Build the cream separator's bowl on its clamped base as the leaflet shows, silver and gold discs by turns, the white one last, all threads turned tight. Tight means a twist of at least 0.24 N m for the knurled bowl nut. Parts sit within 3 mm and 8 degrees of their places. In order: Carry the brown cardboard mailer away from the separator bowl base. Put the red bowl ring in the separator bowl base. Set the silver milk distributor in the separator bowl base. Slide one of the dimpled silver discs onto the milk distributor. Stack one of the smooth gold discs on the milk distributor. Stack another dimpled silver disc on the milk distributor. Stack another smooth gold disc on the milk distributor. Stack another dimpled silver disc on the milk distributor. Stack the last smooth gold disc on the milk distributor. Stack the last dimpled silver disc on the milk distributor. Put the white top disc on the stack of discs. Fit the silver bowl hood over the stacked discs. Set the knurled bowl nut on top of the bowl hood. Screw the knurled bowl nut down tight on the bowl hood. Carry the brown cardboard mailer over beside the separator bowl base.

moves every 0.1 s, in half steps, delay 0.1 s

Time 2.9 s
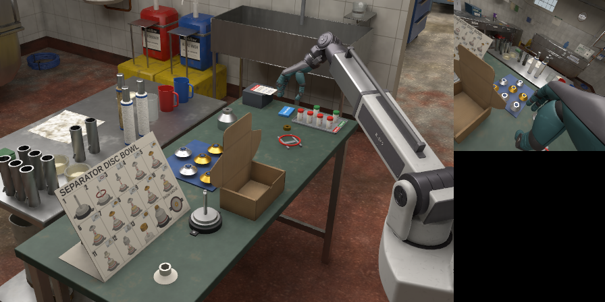C532 R560703670490597479408499540049t515514622i521581623m504578623r488579620l472583606e599662650

R412480438483510509500t500500499i500497500
R416484434485510509500t500501500
R419488430487508507500t500497500i500499500
R423492424488506505500t500506499i500496499m500498499
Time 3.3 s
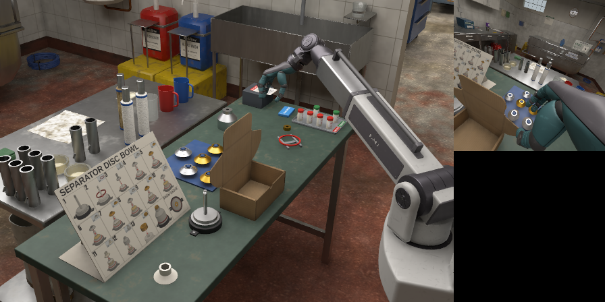C532 R539698655481593469412498548043t515518622i521576623m504576623r488577620l472578607e586660640

R426498419488506505500t499500500i500499500m500501500
R432502419490508505500t500503500i500499500m500499500
R436504419490508505500t500499500i500502500m500501500
R447504432490506505500i500501500
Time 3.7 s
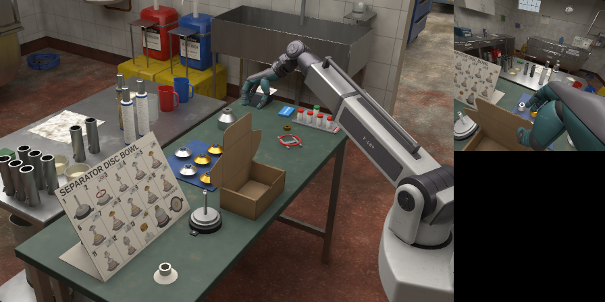C532 R523698637476589462415500553040t515519622i521575623m504575623r488577620l472578607e574661626

R459506449492504505500m500501500
R474504470
R487500487
R496500498
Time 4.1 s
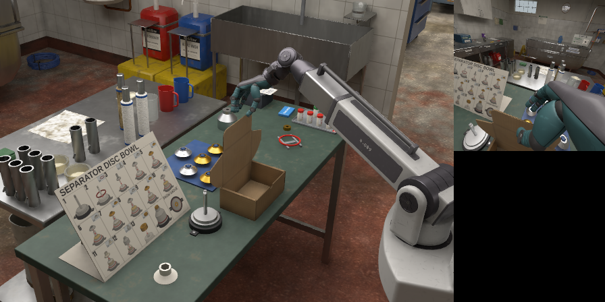C532 R516698628473587459417500555042t515519622i521576623m504576623r488577620l472578607e568664617

R500500502498500500500
hold
Rr500499500l500497501
R498512500t500503500i500497500m500497500r500496500l500491501
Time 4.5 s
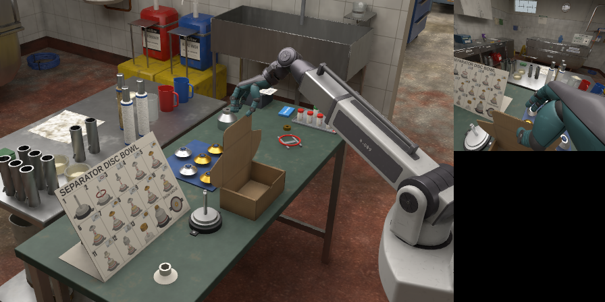C532 R516698628473587458417500555042t515519622i521576623m504576623r488577620l472578607e568664617

R496528498t500507500i500494500m500493500r500494500l500494501
R496540498t500510500i500491500r500494500l500496500
R496544498500498500500t500503500i500496500m500495500r500494500l500498500
R496542500t500503500i500496500m500496500r500495500l500497500
